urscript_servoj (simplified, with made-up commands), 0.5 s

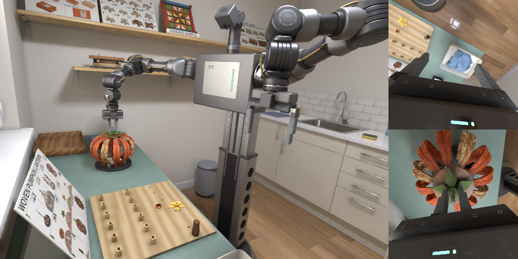R joints 98 68 -124 97 -64 0 43, 433 -534 223, -1 -1 -100, -97 25 0, 24. L joints 137 57 -133 117 -79 21 143, 431 430 443, 0 0 -100, 0 100 0, 110. Torso joints 880. Base. Camera 1007 701 598, -69 -67 -25, -71 70 7
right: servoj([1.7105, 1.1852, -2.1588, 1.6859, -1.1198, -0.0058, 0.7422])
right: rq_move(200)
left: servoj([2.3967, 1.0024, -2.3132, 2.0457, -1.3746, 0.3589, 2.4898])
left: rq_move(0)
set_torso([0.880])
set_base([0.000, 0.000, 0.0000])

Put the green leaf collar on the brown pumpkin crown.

right: servoj([1.7093, 1.1890, -2.1576, 1.6851, -1.1152, 0.0003, 0.7376])
right: rq_move(165)
left: servoj([2.3967, 1.0020, -2.3133, 2.0446, -1.3748, 0.3595, 2.4887])
set_base([0.000, 0.000, 0.0002])
